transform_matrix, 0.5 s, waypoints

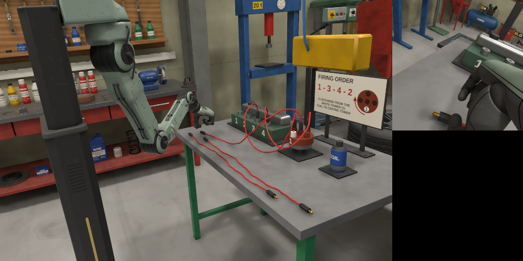R 608 385 48, 7 29 -95, 100 2 8, 15, tips 22 32 129, 23 81 131, 8 52 89, -14 49 80. Base. Camera -153 -1023 575, 43 85 -32, 88 -47 -8
matrix: -0.042 0.997 0.068 0.608 0.956 0.020 0.291 0.385 0.289 0.077 -0.954 0.048; gripper: 0.015; thumb: 0.022 0.032 0.129; index: 0.023 0.081 0.131; middle: 0.008 0.052 0.089; ring: -0.014 0.049 0.080
base: 0.000 0.000 0.000

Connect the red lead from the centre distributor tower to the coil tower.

matrix: -0.039 0.997 0.070 0.610 0.956 0.017 0.294 0.390 0.292 0.078 -0.953 -0.004; index: 0.023 0.080 0.130
